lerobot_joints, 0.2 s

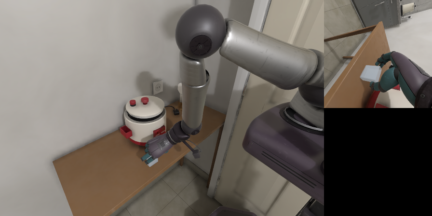R joints -59 70 -22 114 -24 -58 -25, 411 319 853, 57 7 -82, -13 99 0, 52, tips 15 12 124, 24 79 125, 6 80 125, -10 40 66, -21 39 60. Torso joints 826. Camera -24 537 1401, 72 -45 -53, -54 -84 -1
{"j1.pos": -58.5, "j2.pos": 70.3, "j3.pos": -22.2, "j4.pos": 113.5, "j5.pos": -24.5, "j6.pos": -57.6, "j7.pos": -25.3, "grip.pos": 55, "thumb_x.pos": 14.9, "thumb_y.pos": 12.1, "thumb_z.pos": 124.5, "index_x.pos": 23.9, "index_y.pos": 78.8, "index_z.pos": 125.2, "middle_x.pos": 6.1, "middle_y.pos": 80.3, "middle_z.pos": 125.1, "ring_x.pos": -10.1, "ring_y.pos": 40.0, "ring_z.pos": 66.1, "little_x.pos": -21.5, "little_y.pos": 38.9, "little_z.pos": 59.7, "t1.pos": 826.3}

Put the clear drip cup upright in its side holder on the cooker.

{"j1.pos": -58.3, "j2.pos": 70.8, "j3.pos": -22.2, "j4.pos": 113.1, "j5.pos": -24.5, "j6.pos": -57.7, "j7.pos": -25.3, "grip.pos": 46, "thumb_x.pos": 14.9, "thumb_y.pos": 15.3, "thumb_z.pos": 124.5, "index_x.pos": 23.9, "index_y.pos": 73.8, "index_z.pos": 125.2, "middle_x.pos": 6.1, "middle_y.pos": 75.3, "middle_z.pos": 125.1, "ring_x.pos": -10.2, "ring_y.pos": 40.1, "ring_z.pos": 66.1, "little_x.pos": -21.4, "little_y.pos": 38.8, "little_z.pos": 59.6, "t1.pos": 826.3}
